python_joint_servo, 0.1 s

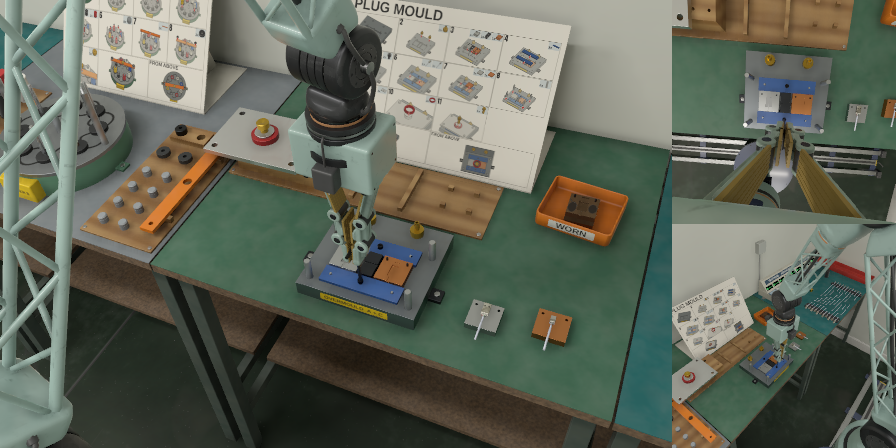R joints 13 22 132 0 26 170, 549 -118 908, 0 0 -100, -5 -100 0, 3. Torso joints 34. Base. Camera -55 -458 1672, 60 36 -72, 44 -90 -9
arm.servo_j([0.225, 0.382, 2.306, 0.003, 0.450, 2.963])
arm.gripper.move(0.003)
torso.move(0.034)
base.move(0.000, 0.000, 0.000)

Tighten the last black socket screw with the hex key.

arm.servo_j([0.227, 0.375, 2.300, 0.009, 0.465, 2.900])
arm.gripper.move(0.000)
